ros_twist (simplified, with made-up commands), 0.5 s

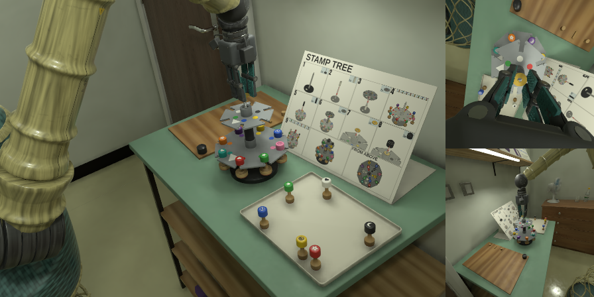R 702 -171 256, 1 0 -100, 99 -12 0, 22. Base. Camera -14 -983 779, 51 67 -54, 73 -67 -15

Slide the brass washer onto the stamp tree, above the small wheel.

twist: {linear: {x: -0.005, y: -0.003, z: -0.017}, angular: {x: 0.00, y: 0.00, z: 0.00}}
gripper: {position: 0.000}
cmd_vel: {linear: {x: 0.000, y: 0.000}, angular: {z: 0.000}}
